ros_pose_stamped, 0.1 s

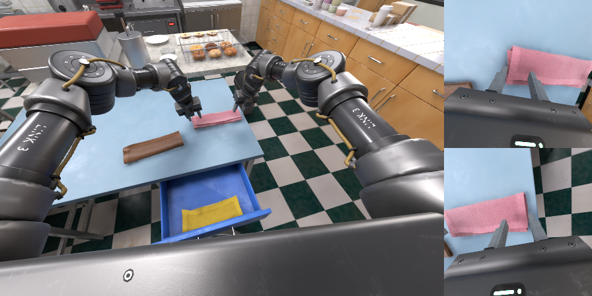R 745 -162 897, 22 22 -95, 20 -96 -18, 44. L 708 75 896, 28 -15 -95, 10 -98 19, 44. Base. Head -6 54. Camera 121 -8 1423, 58 -6 -81, -10 -100 0
right_pose: {position: {x: 0.7449, y: -0.1620, z: 0.8970}, orientation: {x: -0.983, y: -0.089, z: -0.123, w: 0.101}}
right_gripper: {position: 0.0436}
left_pose: {position: {x: 0.7078, y: 0.0750, z: 0.8965}, orientation: {x: 0.985, y: 0.063, z: 0.136, w: 0.086}}
left_gripper: {position: 0.0444}
base: {forward: 0.0000, left: 0.0000, turn_left: 0.000}
head: {pan: -0.099, tilt: 0.948}

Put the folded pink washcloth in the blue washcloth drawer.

right_pose: {position: {x: 0.7462, y: -0.1621, z: 0.8957}, orientation: {x: -0.983, y: -0.089, z: -0.123, w: 0.101}}
left_pose: {position: {x: 0.7090, y: 0.0749, z: 0.8952}, orientation: {x: 0.985, y: 0.063, z: 0.136, w: 0.086}}
